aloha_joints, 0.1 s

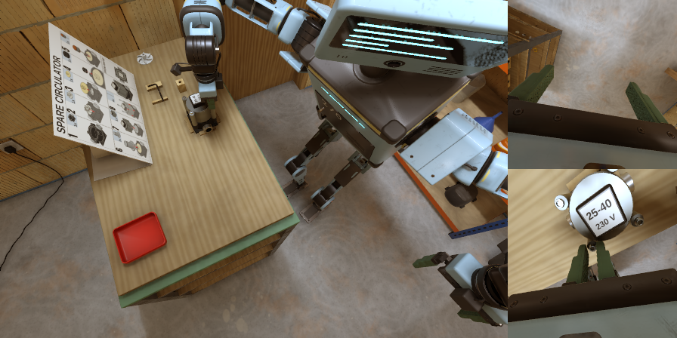R joints 146 63 -108 121 -74 91 85, 417 -299 147, 0 0 -100, -49 -87 0, 14. L joints 59 114 -12 121 119 -98 24, 307 463 231, 0 0 -100, 0 100 0, 110. Torso joints 408. Base. Camera 646 216 838, -26 -32 -91, -81 59 3
[1.034, 1.982, -0.218, 2.109, 2.069, -1.708, 0.411, 1.00, 2.553, 1.102, -1.879, 2.103, -1.288, 1.594, 1.481, 0.12, 0.408, 0.000, 0.000, 0.000]

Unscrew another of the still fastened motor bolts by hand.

[1.032, 1.980, -0.220, 2.110, 2.066, -1.707, 0.411, 1.00, 2.576, 1.084, -1.916, 2.095, -1.282, 1.579, 1.986, 0.12, 0.409, 0.000, 0.000, 0.000]
